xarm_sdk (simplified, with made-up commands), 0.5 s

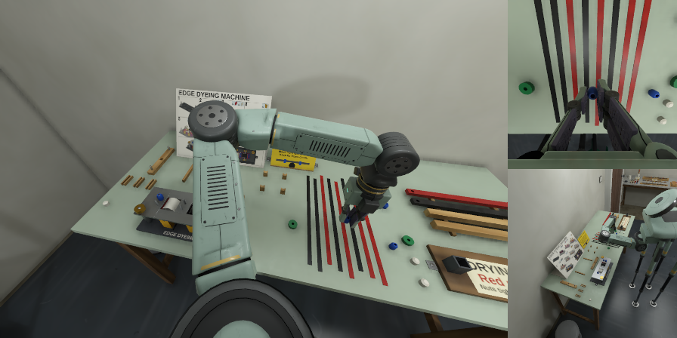R 471 -331 79, 0 -1 -100, -34 -94 1, 15. Base. Camera 237 -12 552, 71 -11 -70, -15 -99 0
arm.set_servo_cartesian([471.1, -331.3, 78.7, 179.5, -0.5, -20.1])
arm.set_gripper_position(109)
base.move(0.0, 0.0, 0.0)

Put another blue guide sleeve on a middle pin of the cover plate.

arm.set_servo_cartesian([501.5, -212.8, 98.2, 179.9, -0.2, -20.0])
arm.set_gripper_position(0)
